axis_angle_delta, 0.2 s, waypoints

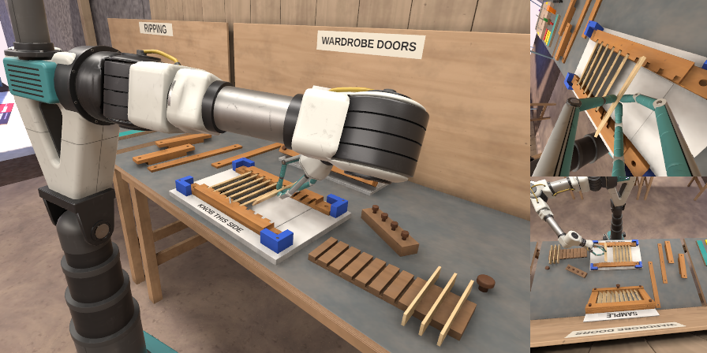R 432 -266 90, 17 67 -73, -18 -70 -69, 6, tips 0 -10 200, 8 5 199, -7 5 200. Base. Camera -351 -692 549, 77 47 -42, 53 -85 0

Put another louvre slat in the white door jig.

position: 0.7 2.1 -1.4; rotation: 0.96 -0.22 -0.16 2.6; gripper: 0.0; thumb: 0.0 0.6 -0.2; index: -0.2 -0.5 -0.1; middle: 0.3 -0.5 -0.2
base: 0.0 0.0 0.0
